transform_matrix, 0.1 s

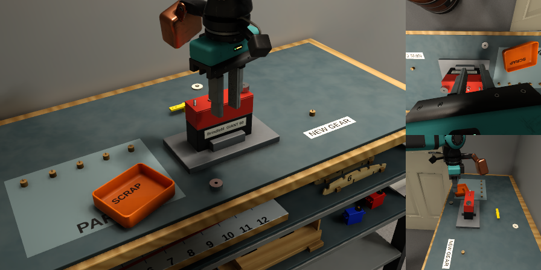R 561 439 145, 0 0 -100, -28 96 0, 29. Camera 6 755 520, 74 -36 -56, -45 -89 -2
matrix: -0.961 -0.276 -0.002 0.561 -0.276 0.961 -0.001 0.439 0.002 0.000 -1.000 0.145; gripper: 0.029

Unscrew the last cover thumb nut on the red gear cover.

matrix: -0.922 0.387 -0.002 0.577 0.387 0.922 -0.004 0.423 0.000 -0.004 -1.000 0.147
